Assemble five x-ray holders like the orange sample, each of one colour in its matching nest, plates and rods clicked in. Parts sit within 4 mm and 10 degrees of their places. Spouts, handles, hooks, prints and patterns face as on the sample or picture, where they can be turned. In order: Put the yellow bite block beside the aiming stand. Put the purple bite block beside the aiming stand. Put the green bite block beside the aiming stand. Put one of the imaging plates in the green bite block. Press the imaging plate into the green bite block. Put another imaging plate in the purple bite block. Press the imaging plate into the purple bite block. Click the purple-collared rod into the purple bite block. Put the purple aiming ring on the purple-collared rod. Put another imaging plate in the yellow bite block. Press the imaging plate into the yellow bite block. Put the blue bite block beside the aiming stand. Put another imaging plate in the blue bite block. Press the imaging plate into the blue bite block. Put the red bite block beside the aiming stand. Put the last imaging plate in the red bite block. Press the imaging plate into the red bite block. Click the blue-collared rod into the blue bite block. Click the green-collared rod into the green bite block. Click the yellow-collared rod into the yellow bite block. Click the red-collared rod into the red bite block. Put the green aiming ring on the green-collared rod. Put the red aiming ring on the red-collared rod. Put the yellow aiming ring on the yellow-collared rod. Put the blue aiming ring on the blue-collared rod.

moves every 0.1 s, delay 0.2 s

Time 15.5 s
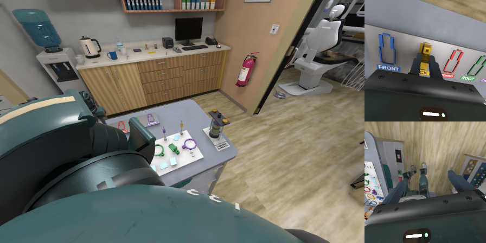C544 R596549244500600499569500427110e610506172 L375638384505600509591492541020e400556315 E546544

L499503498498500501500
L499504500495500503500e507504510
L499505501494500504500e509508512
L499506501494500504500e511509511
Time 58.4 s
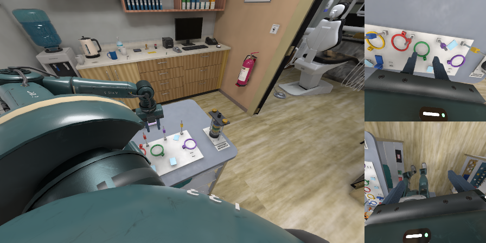C544 R596549244500600499569500427110e611506172 L469612349500600501595500532040e403537323 E546544

L535530462499502500500
L527539469499502499500
L519543478
L509537489
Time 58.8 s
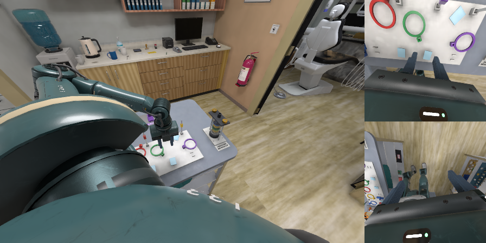C544 R596549244500600499569500427110e611506172 L483621334499600500596501529040e413540334 E546544

L503527496500501500500e517507510
L500513500
hold
L500500500
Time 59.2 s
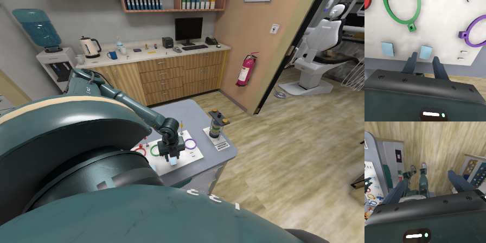C544 R596549244500600499569500427110e611506172 L488637328500600500596500527040e424546341 E546544

hold
L500501500
L500504501
L500507501
L500508500501500500500
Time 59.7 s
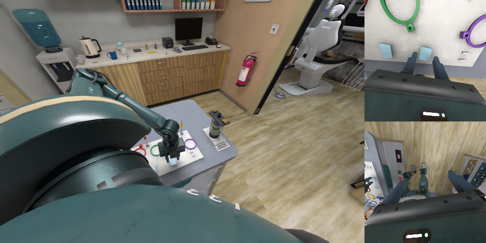C544 R596550244500600499569500427110e611506172 L488638328500600500596500527040e425546342 E546544

L499508500
L499507500
L500506500
hold
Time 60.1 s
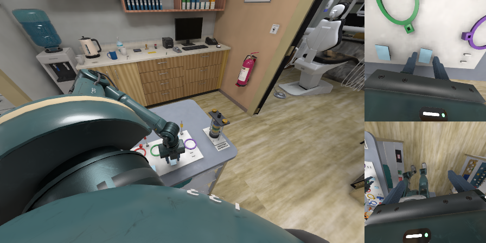C544 R596550244500600499569500427110e611506172 L488641328500600501596500527040e426547342 E546544

hold
hold
L500500501500500500486
hold
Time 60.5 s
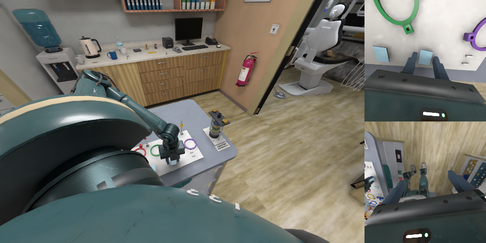C544 R596550244500600499569500427110e611506172 L488643328500600501596500527040e427548343 E546544

hold
L500500500
hold
L500500500500500500496
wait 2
L500491500
L499480501
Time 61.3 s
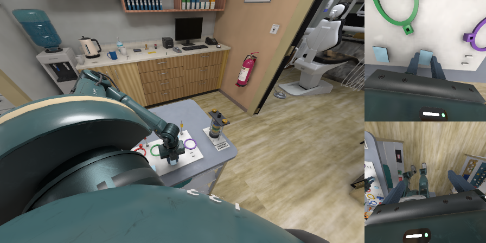C544 R596550244500600499569500427110e611506172 L488643328500600501596500527029e427548343 E546544

L498465504500499500500
L495455510
L490451520500498500500
L485454529
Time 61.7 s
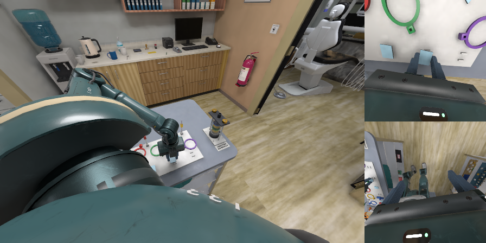C544 R596550244500600499569500427110e611506172 L488634329500600501596500528029e423545340 E546544

L479463539500498500500
L476474546500498500500
L473485551500497501500
L471493553500497501500e492500492
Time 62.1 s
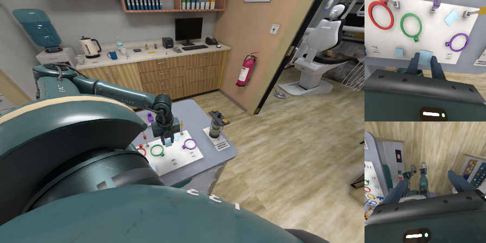C544 R596550244500600499569500427110e611506172 L481615341500600501595499530029e410539331 E546544

L471499553500498500500e496502497
L471502553500498500500e500501501
L471504553501498500500e505500505
L471507553501498501500e510501509
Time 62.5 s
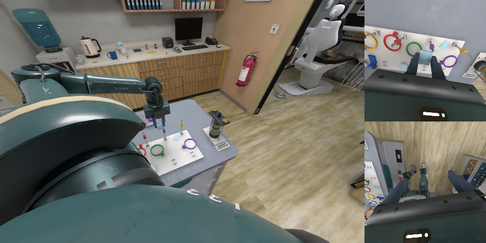C544 R596549244500600499569500427110e610506172 L469610363500600500594500533029e406538327 E546544

L471510552501498501500
L472515552501498501500
L474523549501498500500
L476531544501498500500
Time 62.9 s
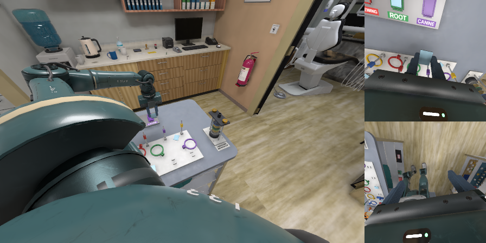C544 R596549244500600499569500427110e611506172 L457613385500600500593500536029e410539331 E546544

L481538533501498501500
L488542522e528511518
L494537511e524510515
L498525505
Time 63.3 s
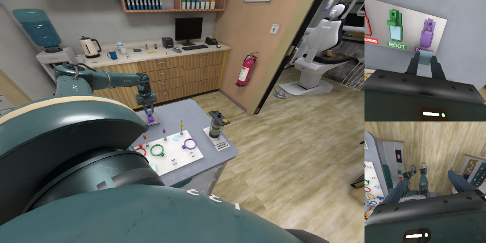C544 R596549244500600499569500427110e611506172 L447625403500600500592500539029e420542339 E546544

L499514500
hold
hold
hold
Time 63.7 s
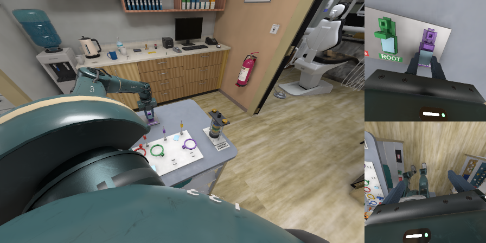C544 R596550244500600499569500427110e611506172 L445637406500600500592500540029e427546343 E546544

L500503503
L498506505501499499500
L498507505
L498505504500500500500
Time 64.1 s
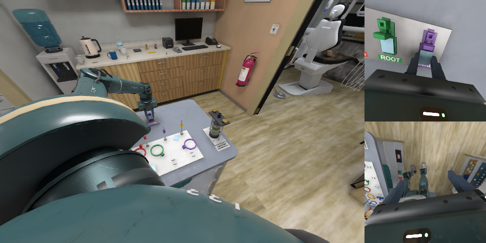C544 R596550244500600499569500427110e611506172 L445638407500600500592500540029e428546344 E546544

L500504502
L500504500
L500504499
hold
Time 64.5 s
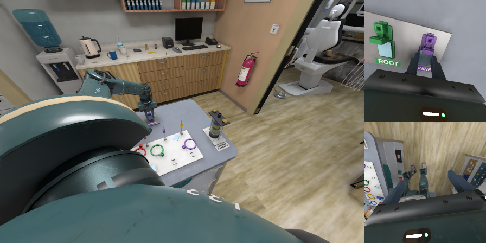C544 R596550244500600499569500427110e611506172 L444640408500600501592499540029e430548344 E546544

L500501500
hold
L500501500
hold
L500501500500500500510
L500501500500500500506
